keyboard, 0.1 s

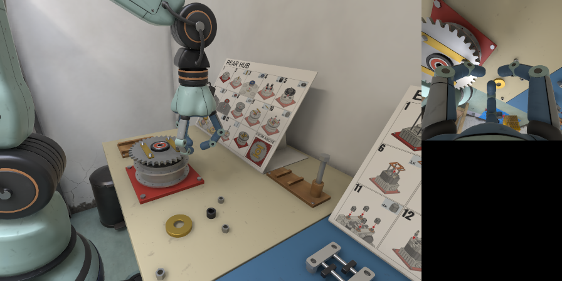R -35 237 458, -1 100 0, 61 0 -79, 25, tips 0 -21 133, 18 10 133, -18 10 133. Base. Camera 345, 0 42 91, 100 -1 0

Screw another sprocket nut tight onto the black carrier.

> d5 f3 s4 q11 x1
